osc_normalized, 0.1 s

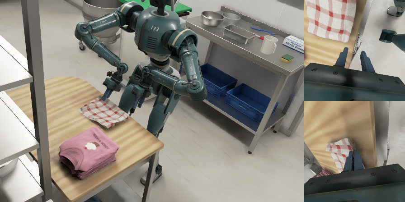R 362 -24 824, 56 0 -83, -83 1 -56, 3. L 299 178 876, 27 0 -96, -96 0 -27, 36. Base. Camera 1287 1111 1892, -62 -52 -58, -71 69 14

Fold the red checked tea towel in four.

[0.026, -0.018, -0.003, 0.000, 0.000, 0.000, 1.00, 0.000, 0.000, 0.000, 0.000, 0.000, 0.000, 0.34, -0.035, 0.018, 0.000]
